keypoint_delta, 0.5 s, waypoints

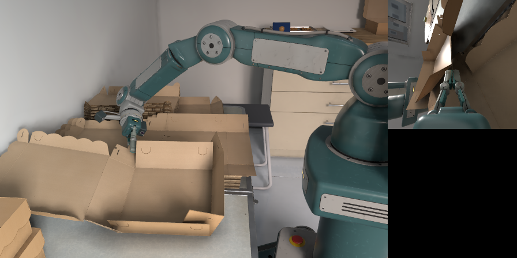R -175 431 787, 14 41 -90, -51 81 28, 0. Base. Camera 499, -1 43 90, 100 2 0

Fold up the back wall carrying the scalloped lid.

R510496499494509503482500499
